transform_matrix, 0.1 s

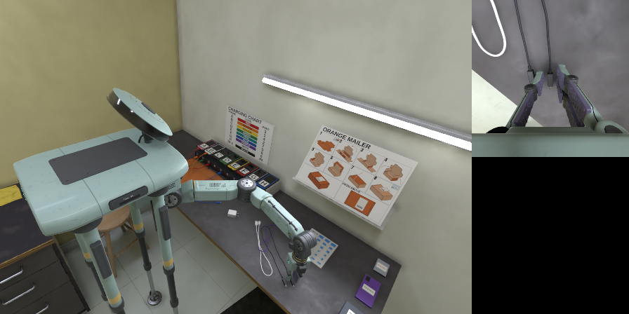R 463 -584 789, 0 0 -100, 82 -58 0, 23. Base. Camera -204 -777 1808, 63 56 -55, 70 -71 8
matrix: 0.577 0.816 0.000 0.463 0.816 -0.577 -0.004 -0.584 -0.003 0.002 -1.000 0.789; gripper: 0.023
base: 0.000 0.000 0.000

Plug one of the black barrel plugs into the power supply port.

matrix: 0.577 0.817 0.000 0.464 0.817 -0.577 -0.003 -0.583 -0.002 0.002 -1.000 0.780
